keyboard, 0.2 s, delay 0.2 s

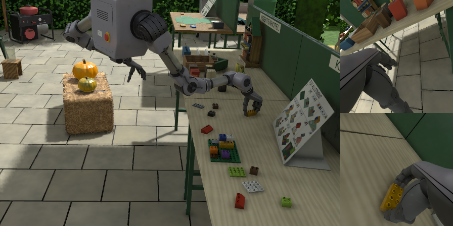R 474 797 1866, 0 100 -1, 85 0 53, 57, tips 14 10 124, 24 83 125, 5 83 125, -12 41 57, -28 39 52. L -186 793 2316, 0 100 0, -84 0 -54, 96, tips 15 12 123, 26 -105 124, 5 -106 125, -16 -106 122, -40 -102 103. Base. Camera 819, 2 40 91, 100 -4 0

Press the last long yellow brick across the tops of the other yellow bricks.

R> r4 x14
